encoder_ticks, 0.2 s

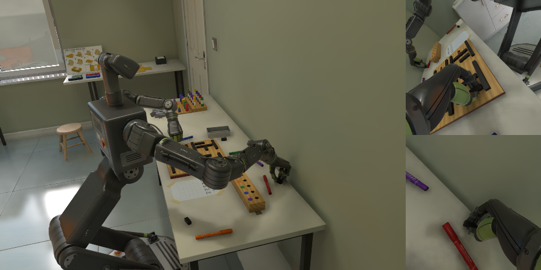R joints 60 61 -68 86 56 -52 35, 576 -387 19, 2 0 -100, 100 -8 2, 10, tips 15 33 124, 24 58 125, 6 59 125, -10 40 60, -21 40 55. L joints 67 63 -80 114 111 -66 -68, 339 181 35, -1 -2 -100, 33 94 -2, 10, tips 15 -35 124, 24 -60 125, 6 -60 125, -10 -43 56, -22 -42 51. Torso joints 324. Base. Camera -311 -1300 832, 45 79 -42, 85 -52 -7
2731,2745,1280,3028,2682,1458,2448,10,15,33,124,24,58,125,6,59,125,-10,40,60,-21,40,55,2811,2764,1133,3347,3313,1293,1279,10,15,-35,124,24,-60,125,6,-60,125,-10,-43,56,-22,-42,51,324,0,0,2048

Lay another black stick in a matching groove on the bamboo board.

2739,2750,1285,3039,2687,1443,2447,0,16,50,118,22,49,122,6,52,122,-10,41,57,-21,41,53,2810,2765,1133,3347,3314,1293,1277,8,15,-34,124,24,-61,125,6,-61,125,-11,-42,56,-21,-41,52,324,0,0,2048
